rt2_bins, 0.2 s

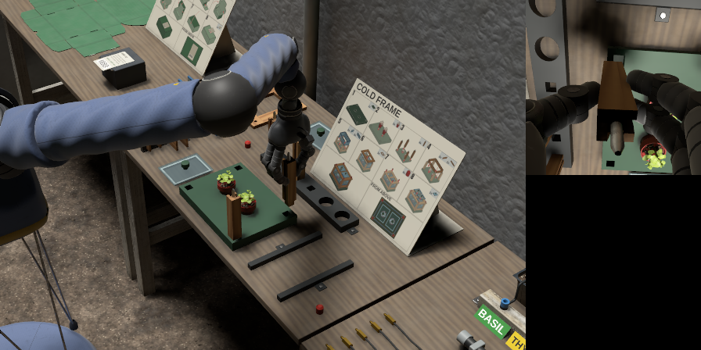R 723 -393 939, 0 0 -100, -100 -1 0, 20, tips 0 -21 176, 15 21 177, -15 21 178. Base. Camera -246 -1785 2237, 43 67 -61, 84 -54 -1

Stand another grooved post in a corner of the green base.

0 123 126 121 128 128 128 246 128 128 128 128 128 128 128 128 128 128 128 128
